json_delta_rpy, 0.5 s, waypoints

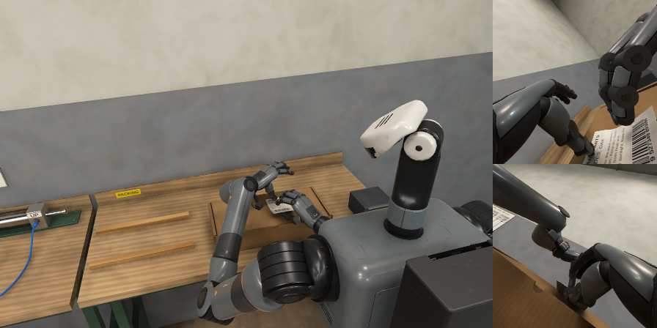R 503 76 983, 81 42 -42, 37 20 91, 29, tips 18 23 124, 25 68 125, 6 68 125, -14 68 121. L 618 41 999, 34 -62 -71, -32 63 -71, 92, tips 18 8 123, 28 -100 125, 6 -100 125, -17 -100 121. Base. Camera -367 384 1688, 85 -19 -50, -24 -97 -5

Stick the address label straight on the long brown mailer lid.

{"right": {"position": {"x": -18.8, "y": 0.9, "z": 0.4}, "rotation": {"roll": 0.2, "pitch": 0.4, "yaw": -0.1}, "grip": 0.28, "thumb": {"thumb_x": -1.0, "thumb_y": 2.0, "thumb_z": 0.0}, "index": {"index_x": 0.3, "index_y": 0.5, "index_z": 0.0}, "middle": {"middle_x": 0.0, "middle_y": -0.6, "middle_z": -0.7}, "ring": {"ring_x": 0.2, "ring_y": 0.1, "ring_z": 0.0}}, "left": {"position": {"x": 1.9, "y": 0.5, "z": -7.1}, "rotation": {"roll": -0.4, "pitch": -0.2, "yaw": -0.2}, "grip": 1.00, "thumb": {"thumb_x": -4.6, "thumb_y": 6.8, "thumb_z": -2.5}, "index": {"index_x": -0.5, "index_y": 0.0, "index_z": 0.0}, "middle": {"middle_x": 0.0, "middle_y": -0.2, "middle_z": 0.0}, "ring": {"ring_x": 0.2, "ring_y": 0.4, "ring_z": -0.1}}}
